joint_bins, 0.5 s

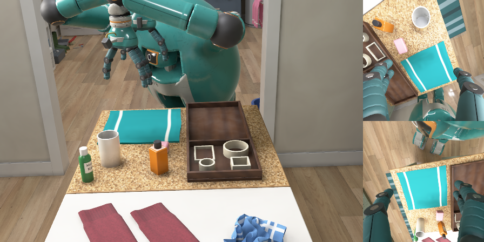R joints 129 33 -54 119 114 -104 5, 286 27 1008, 1 -1 -100, -41 91 -1, 125, tips 0 -72 146, 12 71 147, -12 71 147. L joints 119 57 -57 96 -77 110 -19, 501 119 1011, 0 0 -100, 2 -100 0, 125, tips 0 72 146, 12 -70 147, -12 -70 147. Torso joints 370. Base. Camera 1402 868 1398, -77 -49 -42, -52 85 -4

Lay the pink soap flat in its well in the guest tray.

130 140 104 136 122 150 114 176 128 136 128 128 115 128 128 115 128 136 168 88 137 138 98 119 179 128 121 128 128 141 128 128 141 128 128 128 128 128
